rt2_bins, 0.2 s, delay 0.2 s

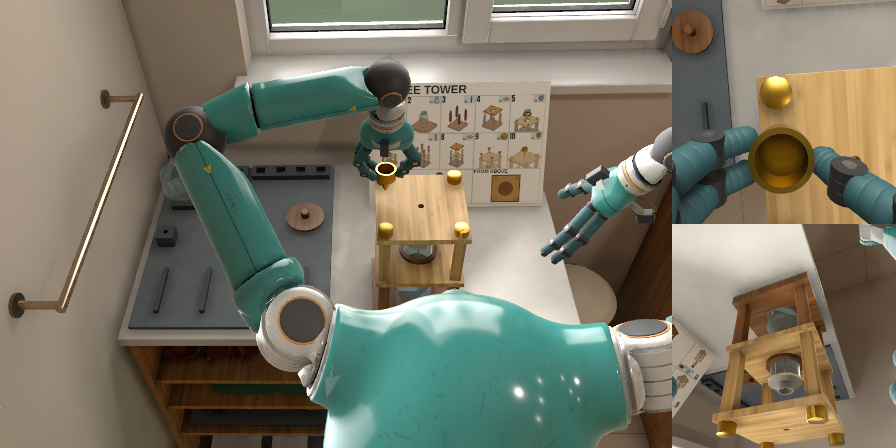R 328 -171 1133, 14 53 -84, -97 24 0, 126, tips 0 -75 146, 12 74 147, -12 74 147. L 410 131 1156, 23 -1 -97, -3 -100 0, 30, tips 0 24 145, 12 -24 146, -12 -23 146. Base. Camera -471 95 1971, 67 10 -74, 11 -99 -4

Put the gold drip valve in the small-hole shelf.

0 128 128 128 128 128 128 0 128 128 128 128 128 128 128 128 128 123 112 125 128 127 119 223 128 128 128 128 128 128 128 128 128 128 128 128
